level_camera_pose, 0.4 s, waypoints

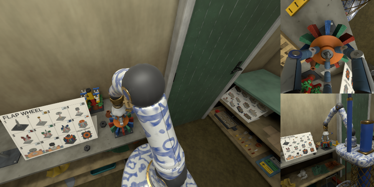R -129 631 379, -2 100 -2, -69 -3 -72, 46, tips 0 -31 145, 26 16 146, -27 16 146. Base. Camera 748, 0 72 70, 100 0 0
R468658345498600498431497428046t500500500i500500500m500500500 B500500500

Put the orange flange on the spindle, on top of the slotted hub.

R468656345499600498431498428066t500488501i508504500m491505500
